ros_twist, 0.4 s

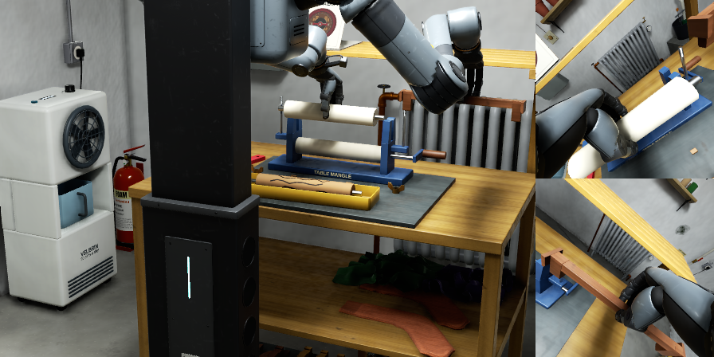R 580 -380 267, 0 1 -100, 100 -4 0, 9, tips 17 34 123, 25 59 124, 6 59 124, -14 59 121. L 568 -36 204, 0 1 -100, -100 4 0, 40, tips 17 -17 124, 26 -73 125, 6 -74 125, -15 -74 121. Base. Camera -1504 -742 673, 88 38 -29, 39 -92 0

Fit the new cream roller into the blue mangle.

right_twist: {linear: {x: 0.000, y: 0.000, z: 0.000}, angular: {x: 0.00, y: 0.00, z: 0.00}}
right_gripper: {position: 0.000}
right_thumb: {thumb_x: 0.000, thumb_y: 0.000, thumb_z: 0.000}
right_index: {index_x: 0.000, index_y: 0.000, index_z: 0.000}
right_middle: {middle_x: 0.000, middle_y: 0.000, middle_z: 0.000}
right_ring: {ring_x: 0.000, ring_y: 0.000, ring_z: 0.000}
left_twist: {linear: {x: 0.125, y: -0.013, z: 0.043}, angular: {x: 0.00, y: 0.00, z: 0.00}}
left_gripper: {position: 0.025}
left_thumb: {thumb_x: 0.000, thumb_y: 0.000, thumb_z: 0.000}
left_index: {index_x: 0.000, index_y: 0.000, index_z: 0.000}
left_middle: {middle_x: 0.000, middle_y: 0.000, middle_z: 0.000}
left_ring: {ring_x: 0.000, ring_y: 0.000, ring_z: 0.000}
cmd_vel: {linear: {x: 0.000, y: 0.000}, angular: {z: 0.000}}
